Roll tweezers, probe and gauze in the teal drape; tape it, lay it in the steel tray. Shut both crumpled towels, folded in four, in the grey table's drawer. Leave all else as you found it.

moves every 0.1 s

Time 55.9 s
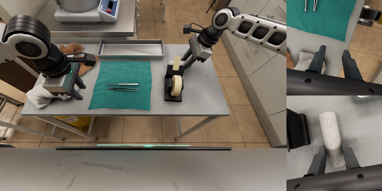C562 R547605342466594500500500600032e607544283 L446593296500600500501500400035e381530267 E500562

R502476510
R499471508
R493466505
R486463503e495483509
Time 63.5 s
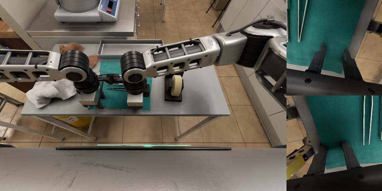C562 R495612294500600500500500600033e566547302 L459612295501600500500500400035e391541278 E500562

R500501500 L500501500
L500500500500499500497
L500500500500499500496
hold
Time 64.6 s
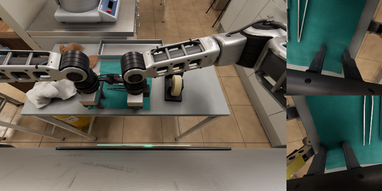C562 R495613294500600500500500600033e566547302 L459613295501600500501500400034e391542278 E500562

R500502500 L500502500
R500503501500500499495 L500503501500500500495
hold
R501503502500500500495 L500502502500500500494
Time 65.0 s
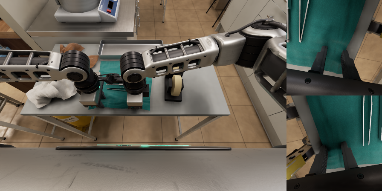C562 R495613295500600500500500600023e566547302 L459613296501600500501500400023e391542278 E500562

R501502503 L500502503
R500502504500500500494 L499503503500500500494
R500503504 L499503503
R500502503500500500494 L499502503500500500494
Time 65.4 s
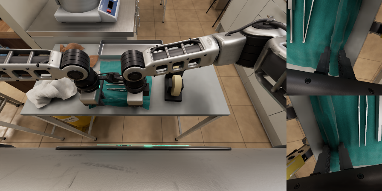C562 R495613296500600500500500600011e566547302 L459613297501600500501500400011e391541279 E500562

R501502503 L500502503
R501503503500501500497 L500503503500500500497
R500503503 L500502503
R500502503500500499497 L500502503500500500497
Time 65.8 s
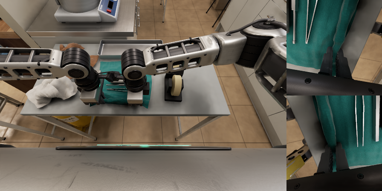C562 R495613297500600499500501600006e566547302 L459613298501600500500500400006e391541279 E500562

R501503504 L500503503
L499503502
hold
R501503501500500500497 L499503501500500500497
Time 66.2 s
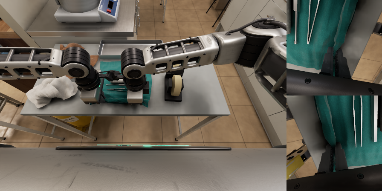C562 R495613297500600500500500600002e566546302 L459613298501600500500500400002e391541279 E500562

R501503501500500500504 L499503501500500500504
R501503501500500500504 L499503500500500500504
hold
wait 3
R501502500 L499502500
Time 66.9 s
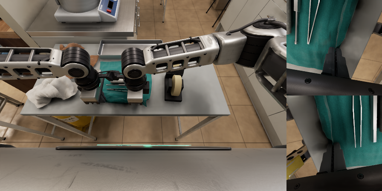C562 R495613297499600500500500600002e566547302 L459613298501600500500500400002e391541279 E500562

R501501501 L499501501499500501500
R501499501 L499499501
R501497502499500499500 L499497501
R501495502 L499495501499500500500
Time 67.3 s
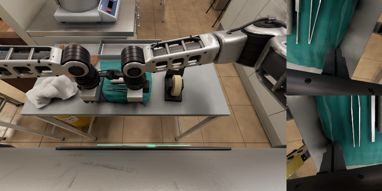C562 R495612298500600499500501600002e566546302 L459612298500600499500499400002e392541279 E500562

R501494503499500499500 L499494502498500500500
R501492504498500499500 L499492503498500501500
R501491505498500500500 L500491503498500501500
R501492506498500500500 L499492504498500501500
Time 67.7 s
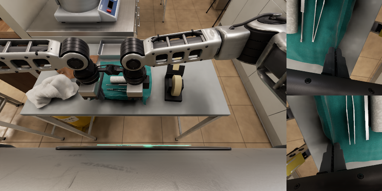C562 R495608300500600496500504600002e566544302 L459608300500600496500496400002e392540280 E500562

R501492506498500499500 L499492505497500501500
R501492507497500499500 L499492507497500501500
R501492508497500500500 L499492508497500500500
R501492509497500500500 L499493509497500500500
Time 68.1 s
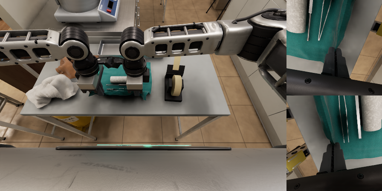C562 R495605303500600492500508600002e566543303 L459605303500600491500491400002e393538281 E500562

R501493510497500500500 L499493510497500501500
R501494511497500499500 L499494511497500501500
R501496511497500499500 L500495511497500500500
R500497510497500500500 L499497511497500500500
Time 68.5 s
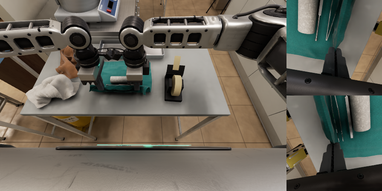C562 R495602307501599487500513599002e566542303 L459602307500599487500487401002e395537284 E500562

R501498510497500500500 L499499511497500500500
R501499511497500500500 L499499511496500500500
R501500511497500500500 L499499511496500501500
R501500511496500499500 L500500511497500501500
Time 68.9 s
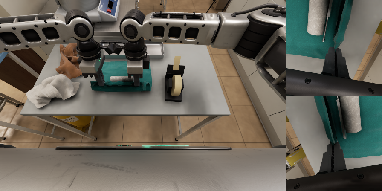C562 R495602312500598482500518598002e565542303 L459602312500598481500481402002e398537286 E500562

R501500511496500499500 L499500511497500500500
R500500511496500500500 L499500511496500500500
R501500511496500500500 L499500511496500500500
R501500511496500500500 L499500511496500501500
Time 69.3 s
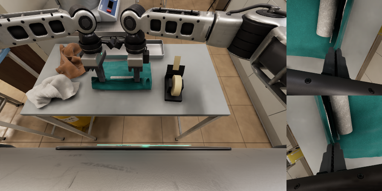C562 R495602317500597476500524597002e562542303 L459602317500597475500475403002e401538289 E500562

R501500511496500500500 L499500511496500501500
R501501511496500499500 L499501511496500500500
R501502511496500499500 L499502511496500500500
R500502511496500500500 L499503510495500501500
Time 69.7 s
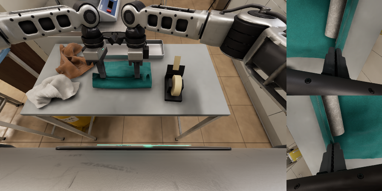C562 R495602322500595470500530595002e558542304 L459602322500595469500469405002e405538292 E500562

R501502510496500500500 L499503509495500501500
R501503508496500500500 L499502508496500500500
R501503506497500499500 L499502507497500500500e507499504
R501502505498500499500 L499502505e506498504
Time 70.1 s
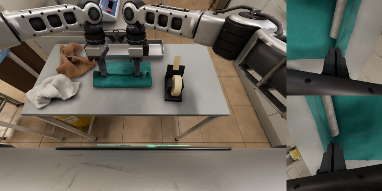C562 R495603325501593464500536593002e554543303 L459603325500593464500464407002e409539294 E500562

R501502504498500500500 L499502504499500501500
R501501503 L499502503
R501501502 L499501502499500500500
hold
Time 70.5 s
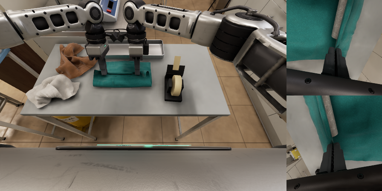C562 R495603326500593463500537593002e552543303 L459604326500593463500463407002e411539295 E500562

hold
hold
R501502503499500499500 L499502502499500501500
R501503505498499499500 L499503504
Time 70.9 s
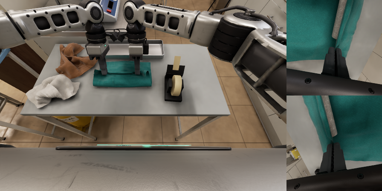C562 R495604327500593462500538593002e551543303 L459604327500592462500462408002e411539295 E500562

R501504506498499500500 L499504506498500501500
R501505507498500500500 L499504506
R501505506 L499504506499500500500
R501504505499500499500 L498504505499500500500
